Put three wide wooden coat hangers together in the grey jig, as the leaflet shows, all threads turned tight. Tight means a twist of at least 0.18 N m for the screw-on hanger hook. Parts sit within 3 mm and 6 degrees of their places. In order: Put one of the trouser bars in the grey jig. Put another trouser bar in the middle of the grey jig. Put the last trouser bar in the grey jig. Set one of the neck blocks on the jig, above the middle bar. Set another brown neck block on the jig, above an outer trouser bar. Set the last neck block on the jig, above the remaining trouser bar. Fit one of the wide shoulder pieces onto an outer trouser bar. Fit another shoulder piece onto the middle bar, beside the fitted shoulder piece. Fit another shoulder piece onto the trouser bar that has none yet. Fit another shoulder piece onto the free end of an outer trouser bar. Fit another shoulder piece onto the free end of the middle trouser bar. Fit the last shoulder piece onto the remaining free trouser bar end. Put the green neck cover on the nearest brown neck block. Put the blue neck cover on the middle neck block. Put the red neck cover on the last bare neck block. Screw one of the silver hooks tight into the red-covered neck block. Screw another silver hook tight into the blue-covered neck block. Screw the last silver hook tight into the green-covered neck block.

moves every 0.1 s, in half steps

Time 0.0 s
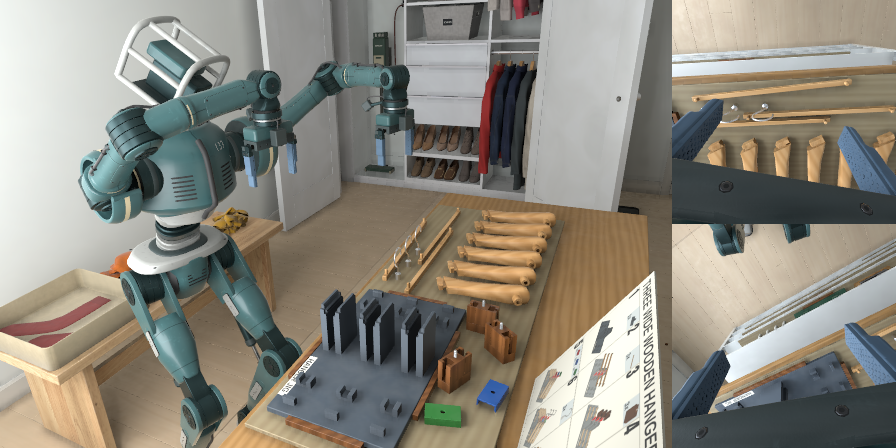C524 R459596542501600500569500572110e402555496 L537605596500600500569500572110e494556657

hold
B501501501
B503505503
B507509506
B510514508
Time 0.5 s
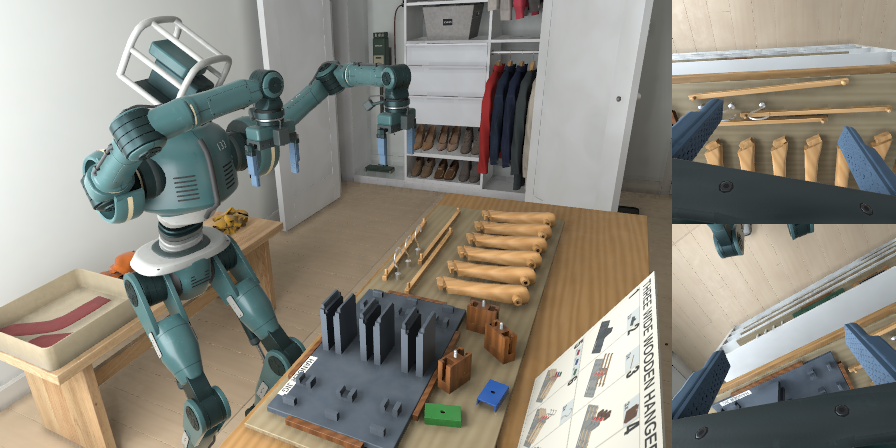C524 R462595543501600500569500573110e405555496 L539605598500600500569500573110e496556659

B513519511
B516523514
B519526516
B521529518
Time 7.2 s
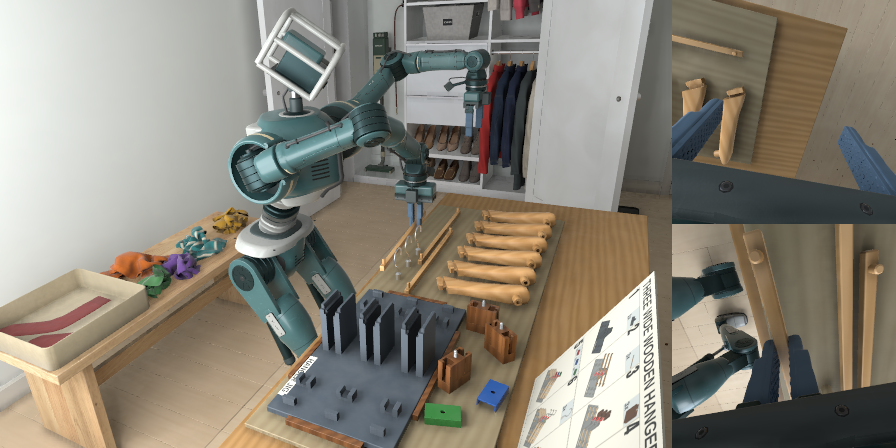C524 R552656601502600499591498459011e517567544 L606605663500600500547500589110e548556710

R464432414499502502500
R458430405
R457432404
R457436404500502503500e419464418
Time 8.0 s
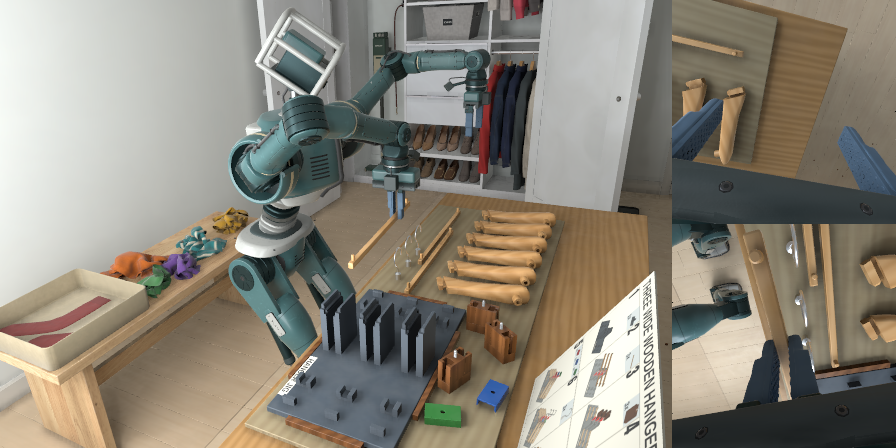C524 R534631559502600500590498457011e483555507 L606605663500600500547500589110e548556710

R451492384499502502500e397520437
R451498384499502502500e396528443
R451500384499502502500
R449500383
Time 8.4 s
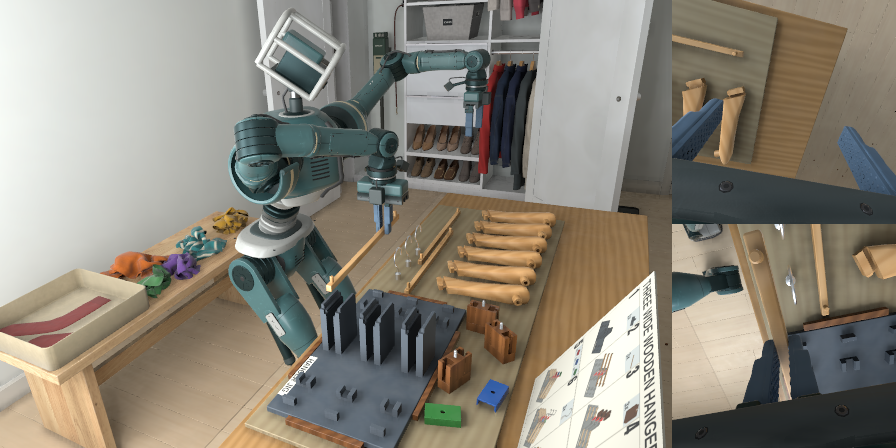C524 R522630531502600500590499456011e461561494 L606605663500600500547500588110e548556710

R449502383499502502500
R452502383e407566471
R452502383497502500500e414564482
R453502388
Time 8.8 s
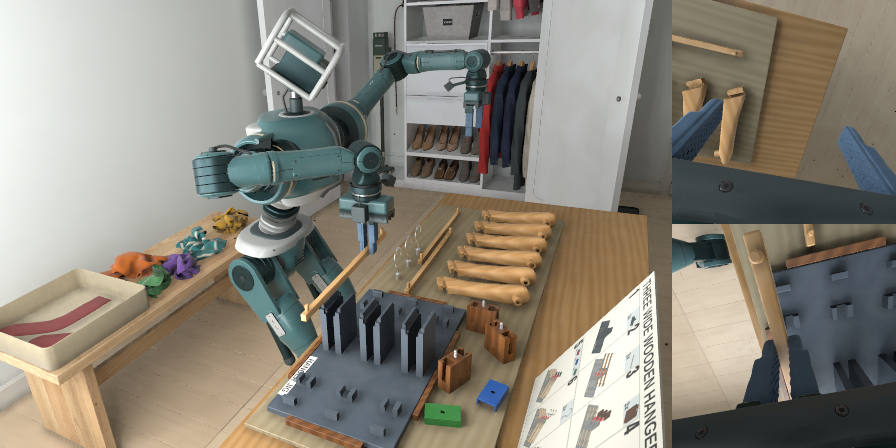C524 R513630509502600500589498455011e440575488 L606605663500600500547500589110e548556710

R459502400499502502500
R473514433
R487524468
R496520489
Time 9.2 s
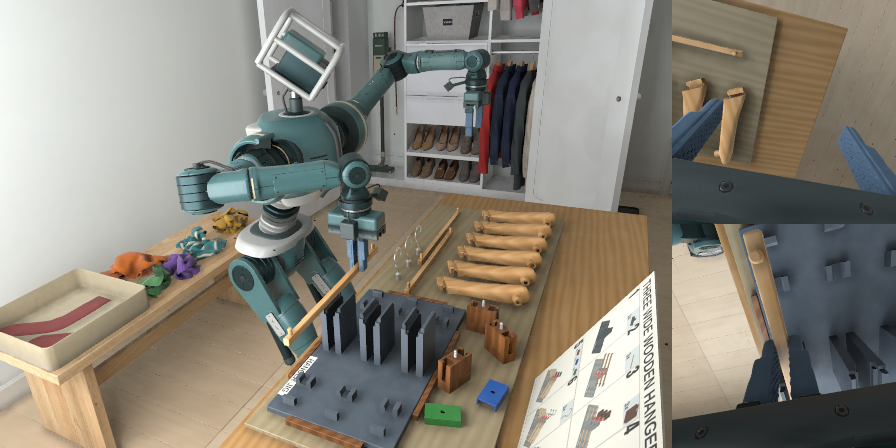C524 R506633495501600500589499454011e431582487 L606605663500600500547500589110e548556710

hold
hold
hold
R501508498499502502500
R500522497
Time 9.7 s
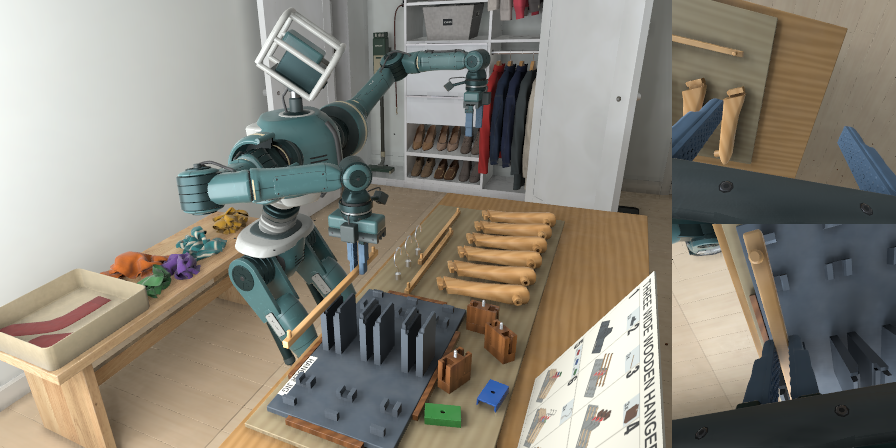C524 R507635494501600499588499453011e432582487 L606605663500600500547500589110e548556710

R500544497497500500500e502518497
R500564500e501526496
R500578500
R500582500
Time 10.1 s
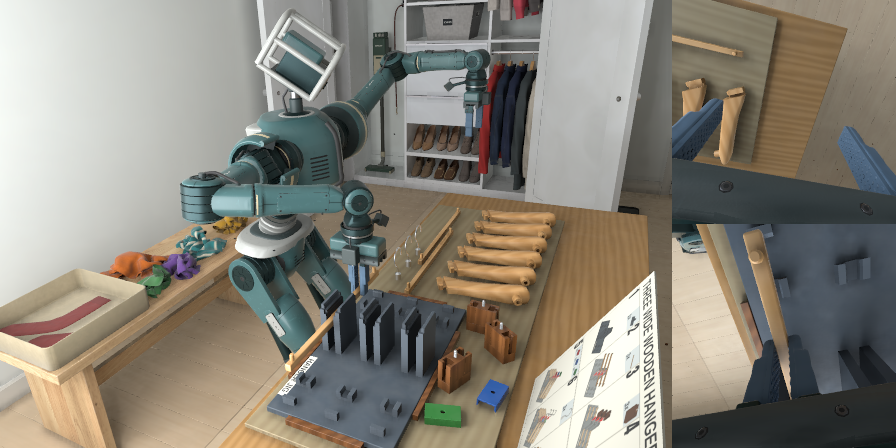C524 R507649494500600498589499454011e432586487 L606605663500600500547500588110e548556710

R500572500
R500556500e505520496
R500538500
R498526499
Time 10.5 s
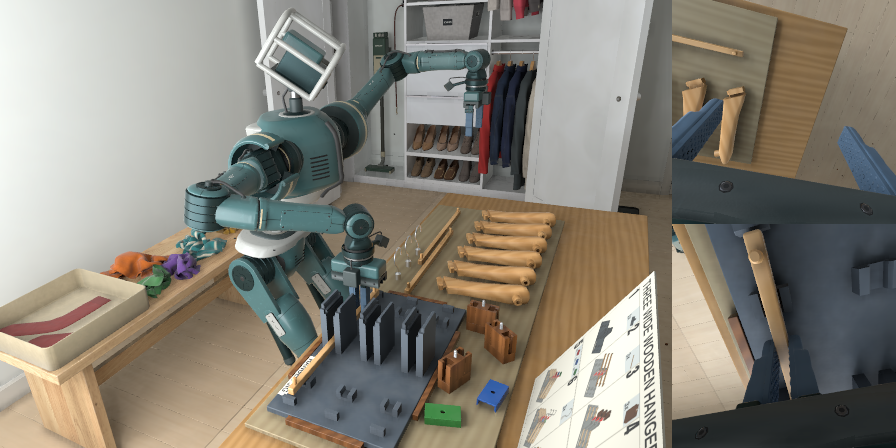C524 R507661494501600498589499454011e434590486 L606605663500600500547500588110e548556710

R500512500
hold
hold
R500502500500500500515
hold
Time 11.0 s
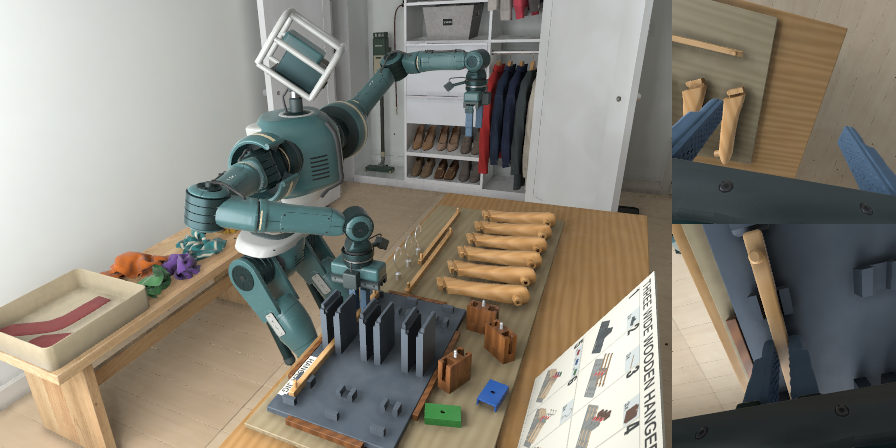C524 R507661494501600499589498454011e433591486 L606605663500600500547500588110e548556710

hold
hold
hold
hold
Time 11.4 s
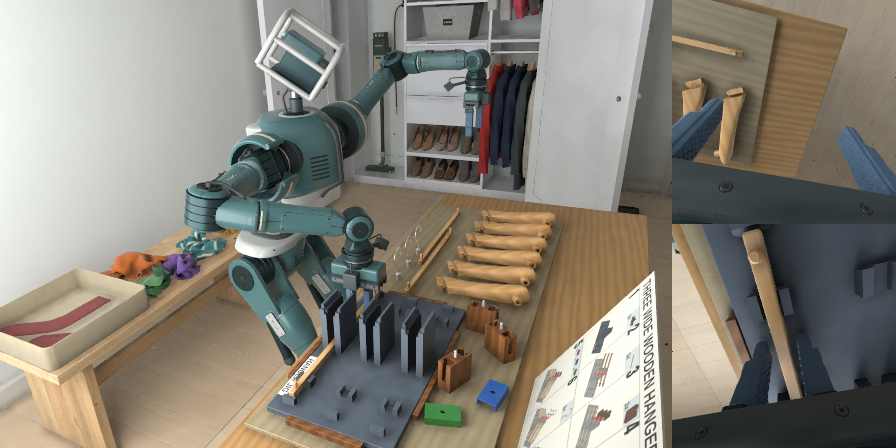C524 R507662494501600498589498454026e434591486 L606605663500600500547500589110e548556710

R500484500 L493512492503512500460
R500466500 L486526482506526502460
R500440500 L477544468512546504460
R500424500 L469560457516564505460
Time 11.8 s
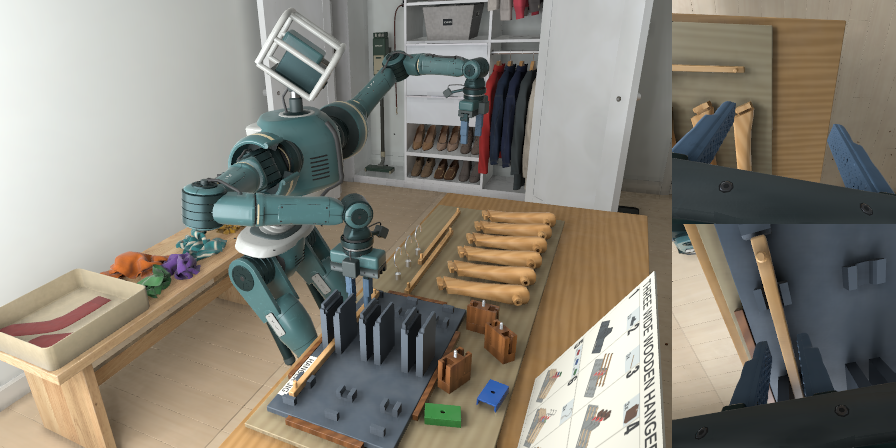C524 R507654494501600498589498454026e432590486 L603610659499600505563497578089e549556708

R500434500 L466570452518572506460
R500456500 L464570451518574506460
R500480500 L465572449518576506460
R500494500 L464570448515576506462
